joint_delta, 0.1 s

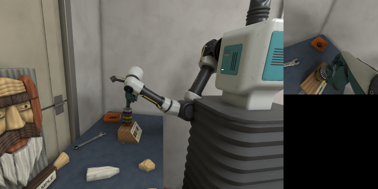R joints 22 -9 98 -50 -111 74, 441 -286 1019, 6 0 -100, -4 -100 0, 4, tips 18 33 106, 18 60 109, 6 45 63, -10 43 56, -22 41 51. Torso joints 449. Base. Camera 494 480 1275, -17 -96 -23, -99 16 4

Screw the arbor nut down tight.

R469506558545556360503t499497500i499503500m500500500r500500500l501500501 B500500500
